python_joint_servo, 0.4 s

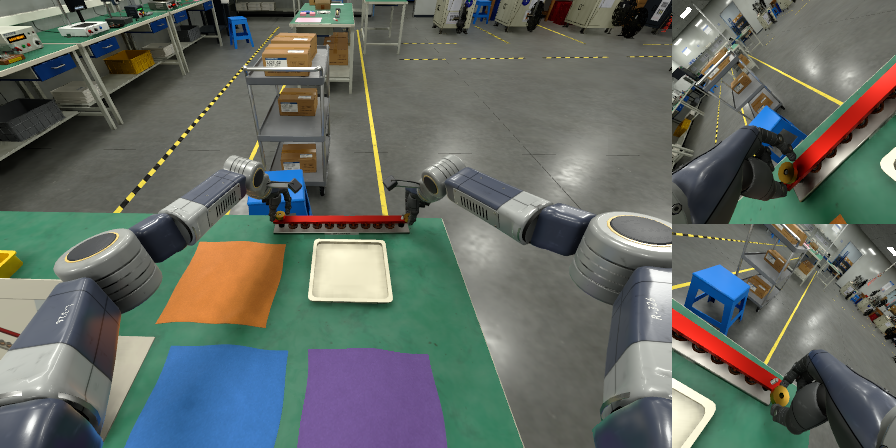R joints 24 84 -99 47 72 -47 34, 724 -204 72, -1 0 -100, 100 -2 -1, 13, tips 15 28 124, 15 66 125, 7 45 62, -10 43 56, -22 42 51. L joints 14 77 -81 32 70 -47 10, 750 161 57, -1 0 -100, -99 17 1, 9, tips -3 -30 125, 31 -64 125, 7 -44 70, -10 -41 62, -22 -40 56. Torso joints 523. Base. Head 0 43. Camera 119 0 610, 73 0 -68, 0 -100 0
right.servo_j([0.427, 1.475, -1.734, 0.829, 1.263, -0.815, 0.596])
right.gripper.move(0.013)
right.move_thumb(0.015, 0.028, 0.124)
right.move_index(0.015, 0.066, 0.125)
right.move_middle(0.007, 0.045, 0.062)
right.move_ring(-0.010, 0.043, 0.056)
right.move_little(-0.022, 0.042, 0.051)
left.servo_j([0.251, 1.349, -1.415, 0.553, 1.217, -0.825, 0.171])
left.gripper.move(0.009)
left.move_thumb(-0.003, -0.030, 0.125)
left.move_index(0.031, -0.064, 0.125)
left.move_middle(0.007, -0.044, 0.070)
left.move_ring(-0.010, -0.041, 0.062)
left.move_little(-0.022, -0.040, 0.056)
torso.move(0.523)
base.move(0.000, 0.000, 0.000)
head.move(0.000, 0.749)

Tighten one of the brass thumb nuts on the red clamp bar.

right.gripper.move(0.000)
right.move_thumb(0.015, 0.038, 0.122)
right.move_index(0.016, 0.057, 0.124)
right.move_middle(0.007, 0.045, 0.063)
right.move_ring(-0.010, 0.043, 0.055)
right.move_little(-0.021, 0.042, 0.051)
left.servo_j([0.253, 1.349, -1.416, 0.557, 1.216, -0.825, 0.173])
left.gripper.move(0.016)
left.move_thumb(0.015, -0.028, 0.124)
left.move_index(0.015, -0.066, 0.125)
left.move_middle(0.007, -0.044, 0.069)
left.move_ring(-0.010, -0.042, 0.061)
head.move(0.002, 0.750)
